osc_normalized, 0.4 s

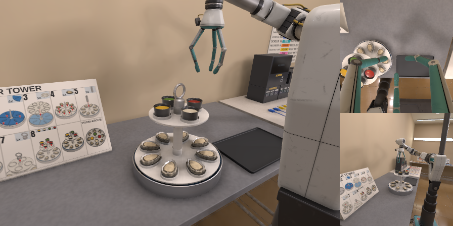R 422 -252 1135, 0 1 -100, -68 -73 0, 61, tips 0 -37 200, 32 18 199, -32 19 199. Base. Camera 14 366 1253, 65 -66 -38, -71 -71 1

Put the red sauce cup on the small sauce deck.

done
